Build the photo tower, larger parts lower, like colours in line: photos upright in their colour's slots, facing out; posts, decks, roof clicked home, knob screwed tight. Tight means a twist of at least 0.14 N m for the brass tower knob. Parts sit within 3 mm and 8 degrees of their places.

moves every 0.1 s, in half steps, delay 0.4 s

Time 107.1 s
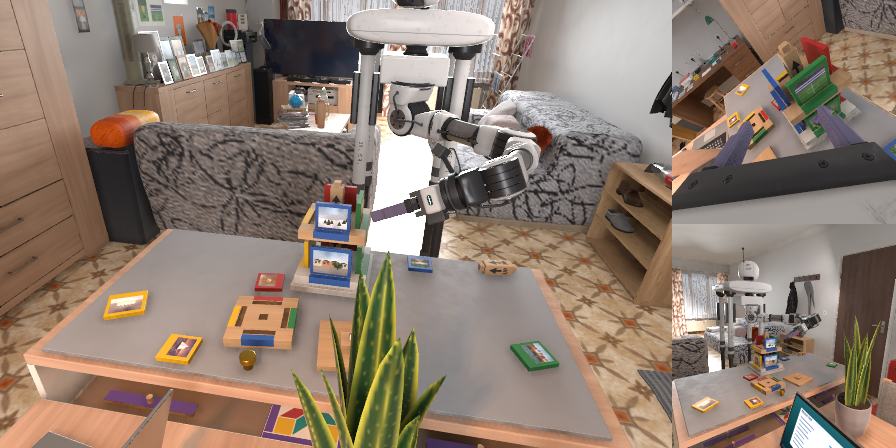C527 R526585432421552533551526582090e611565494

R503508496
hold
hold
hold
hold
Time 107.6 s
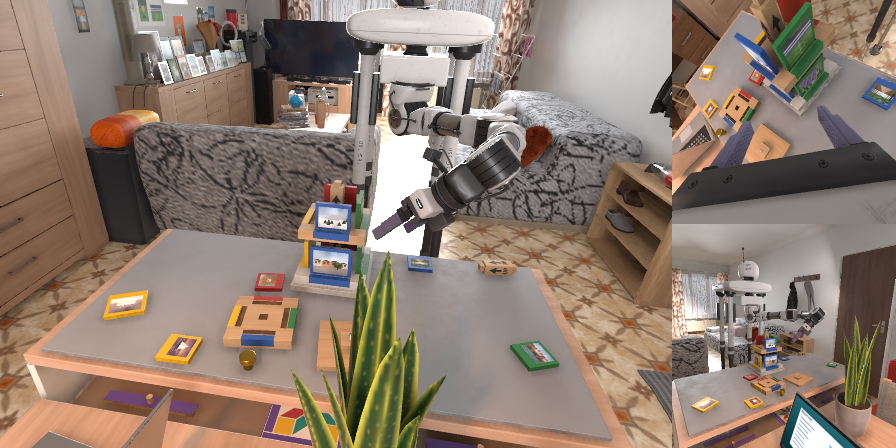C527 R530590424443574536570521568090e596557487

R500502500
R500504500
hold
hold
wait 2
B501497500
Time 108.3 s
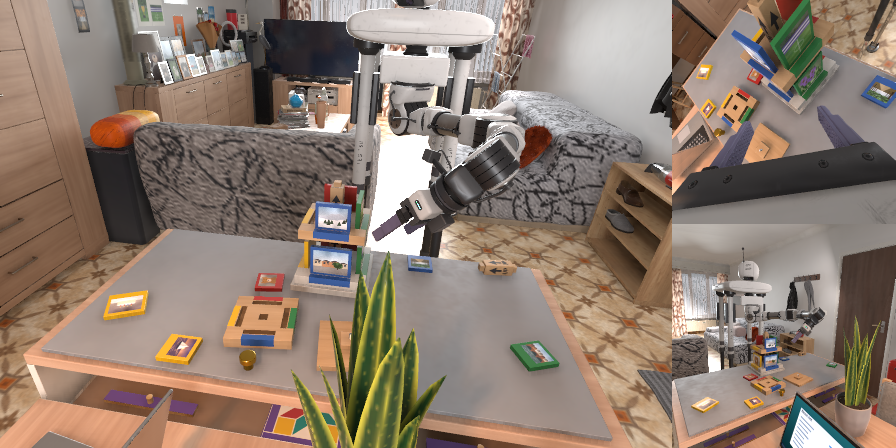C527 R530591424443574536571521568090e596557486

B502494500
B503490500
B504486500
B505483500
B506480500
B507477499
B508473499
